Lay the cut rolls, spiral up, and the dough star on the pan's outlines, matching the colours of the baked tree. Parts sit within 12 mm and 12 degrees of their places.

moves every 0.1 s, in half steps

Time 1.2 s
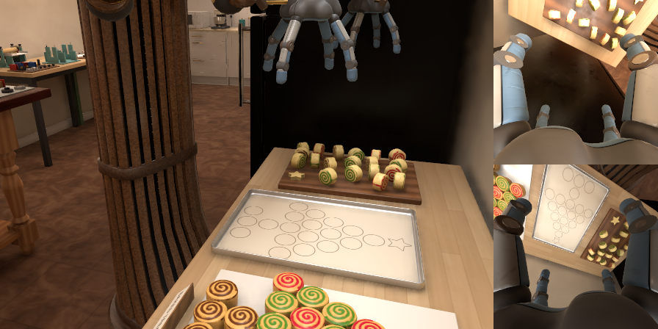C522 R537538491500600500560500580195t500390679i609500679m500609679r391500679e453482432 L601539615500600500440500420195t500610679i610500679m500390679r390500679e537482534

R499458503e504464500 L499458503e500464500
R497460503e503466501 L499462503e500466500
R497466503e503472501 L497468503e500472500
R499470503e504476500 L497470503e502476499
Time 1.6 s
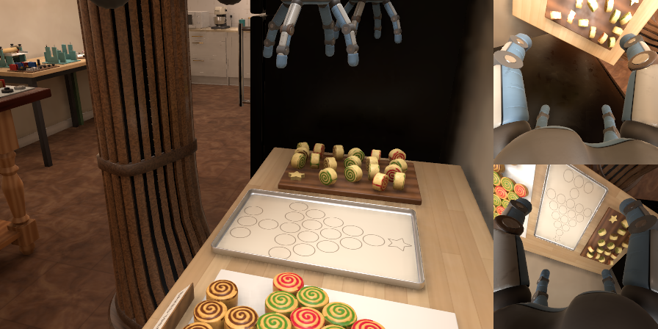C522 R537530492500600500560500580195t500390679i609500679m500609679r391500679e452474432 L601531615500600500440500420195t500610679i610500679m500390679r390500679e537474534

R499472503e504472499 L498472501e501474497
R499482503e502478499 L499482503e501478497
L499494503
hold
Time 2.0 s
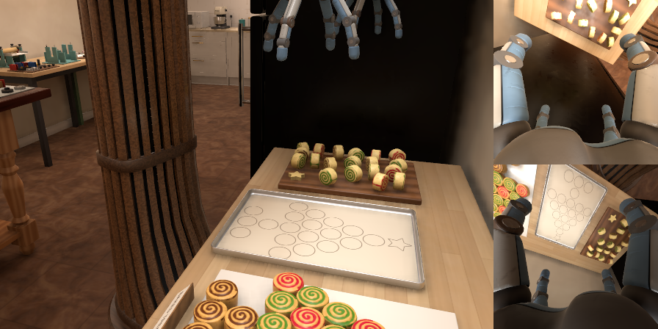C522 R537527491500600500560500580195t500390679i609500679m500609679r391500679e453469431 L601528614500600500440500420195t500610679i610500679m500390679r390500679e537469534

hold
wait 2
Ri502500499r498500499
Ri510500496r490500496
Ri521500490r479500490
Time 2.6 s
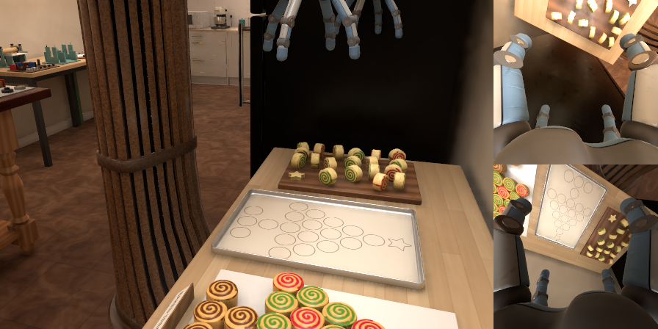C522 R537527492500600500560500580195t500390679i612500678m500609679r388500678e453469431 L601528614500600500440500420195t500610679i610500679m500390679r390500679e537469534

Ri525500487r475500487
Ri522500487r478500487
Ri516500489r484500489
Ri512500491r488500491
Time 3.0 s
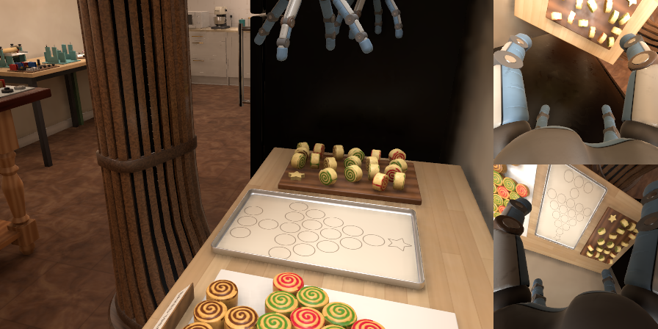C522 R537527491500600500560500580195t500390679i639500663m500609679r361500663e453469431 L601528614500600500440500420195t500610679i610500679m500390679r390500679e537469534

hold
hold
R495508487500494500500t500504500m500496500 L504512477495500491500
R490520468500486500500t500510500m500490500 L510524449488500485500
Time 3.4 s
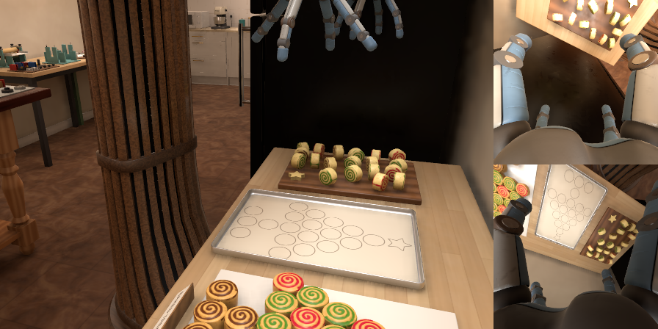C522 R537528490500600500558500581195t500391679i644500659m500609679r356500659e452470431 L602530612502600498440500420195t500610679i610500679m500390679r390500679e535469533

R482536441500474500500t500512500m500488500 L511526438487500483500
R477550417499466498500t500510500m500489500e445542478 L511524438487500483500
R475558407499462498500t500507500m500489500e438546479 L511524438487500482500
R474560405500460500500t500505500m500489500e440542482 L511520440487500482500
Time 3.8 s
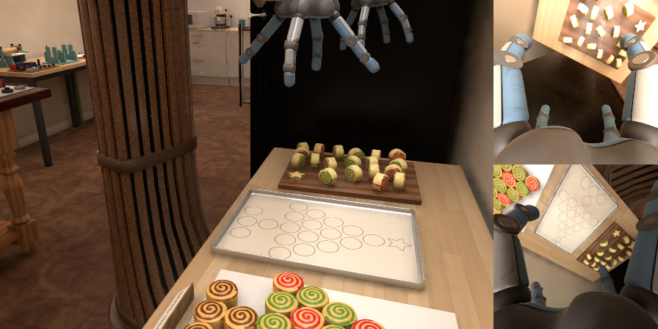C522 R532539473500600501537500593170t500405679i644500659m500594679r356500659e440479426 L605535598515598489440500420195t500610679i610500679m500390679r390500679e526472528

R476560404498460501500t500505500m500489500 L510520443487500482500
R476562404497460499500t500506500m500489500 L512520446487500482500
R477560406497460499500t500507500m500489500e448538492 L513516446487500483500e458506486
R477562406497460499500t500508500m500489500e455534496 L511514444487500483500
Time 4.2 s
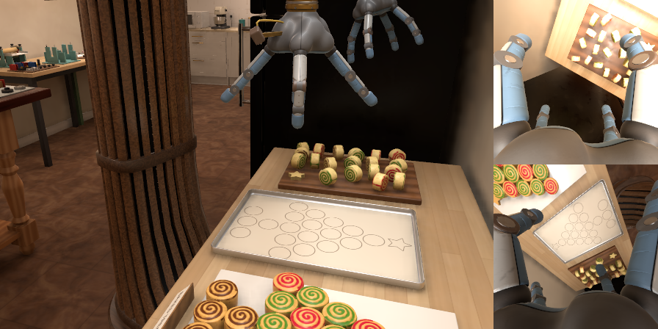C522 R527553451500600501505499600149t500412679i644500659m500581679r356500659e426488424 L608540584528594480440500420195t500610679i610500679m500390679r390500679e516474525

R476560404497458499500t500508500m500489500e458528497 L511512444487500482500
R476560404497458499500t500508500m500489500e465526498 L510510447487500482500
R476560404497460499500t500508500m500488500e472528500 L507508446487502482500
R476560404497460499500t500508500m500488500e479530502 L510506447487502482500
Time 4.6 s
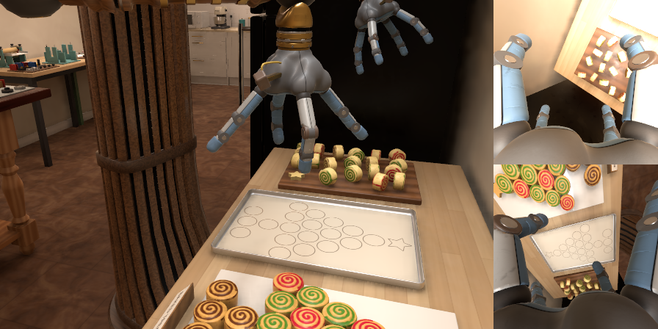C522 R522567429500600501473499596126t500422679i644500659m500568679r356500659e417494423 L611542570540587471440500420195t500610679i610500679m500390679r390500679e506476522

R478556410497462499500t500508500m500488500e484526502 L508506448487500483500
R479552418497466499500t500509500m500488500e490520502 L508504448487500483500
R483542434497472499500t500511500m500487500 L506502448487500482500
R488532447497478499500t500512500m500487500 L504500449487500482500
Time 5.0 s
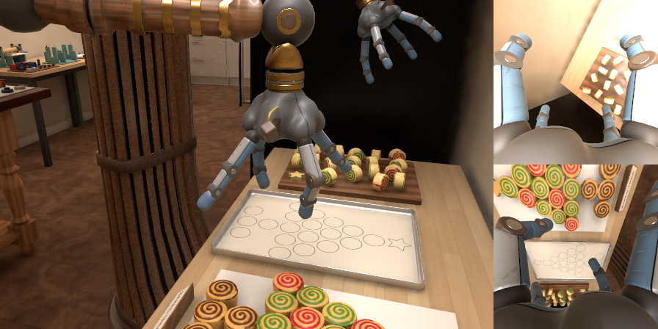C522 R517580410500600501448499586101t500433679i644500659m500554679r356500659e413499424 L613543557551578463440500420195t500610679i610500679m500390679r390500679e496480520

R491522460497482499500t500512500m500487500 L502500450487500482500
R494516472497488499500t500513500m500493500 L503498452487500482500
R496510484497492499500t500513500m500494500e507510502 L501496452487500483500e456516497
R497504493t500513500m500496500e511504500 L501494457487500483500
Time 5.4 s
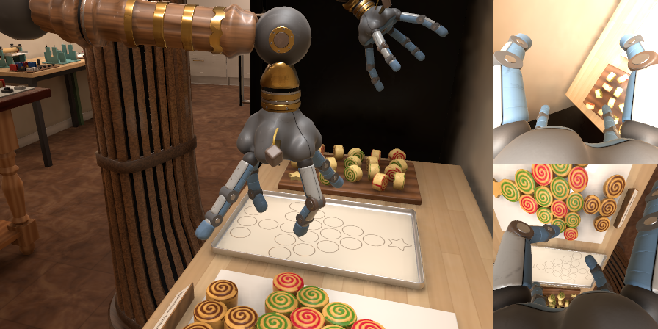C522 R515584402500600501439500579074t500449679i644500659m500542679r356500659e413501424 L614542545560567456441500420195t500610679i610500679m500390679r390500679e486484519

Rt500509499m500498499e506500500 L499496475
Rt500507497i500500499m500487495r500500499
Rt500503500i502500498m500499500r498500498
Rt500503499i502500498m500496499r498500498
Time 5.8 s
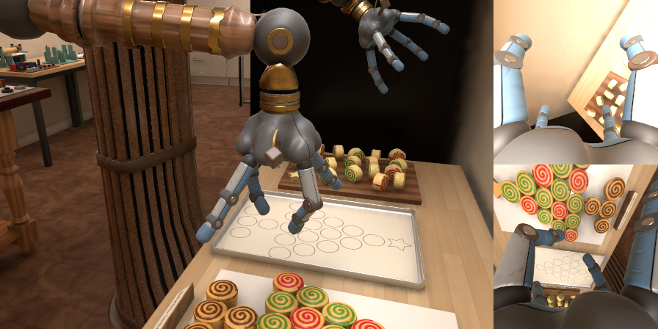C522 R515584402501600500439500579055t500459677i642500661m500534677r358500661e413501424 L614541541563562454441500420195t500610679i610500679m500390679r390500679e483485519

Rt500511497i501500499m500488495r499500499
R499498503500498500500t500500501i504500497m500503501r496500497
Rt500501500i503500497m500499500r497500497
Rt500496503i505500496m500510504r495500496 L498498505
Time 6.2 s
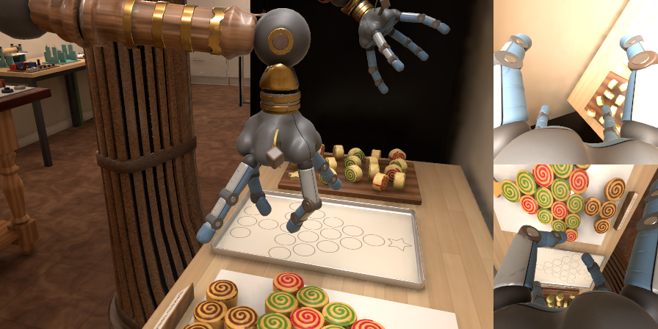C522 R515584402500600500438500579051t500462678i644500660m500533677r356500660e413501424 L614542541563562454440500420195t500610679i610500679m500390679r390500679e483485519

Rt500499501
Rr499500499
hold
Rr499500499
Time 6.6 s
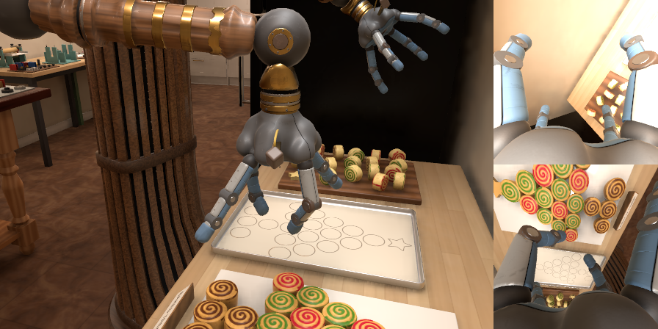C522 R515584402500600500438500579057t500462679i645500659m500538679r356500659e413501424 L614541541563562454440500420195t500610679i610500679m500390679r390500679e483485519

Rr497500497 Le498522501
Le494554502
Le493574505
Le495582508
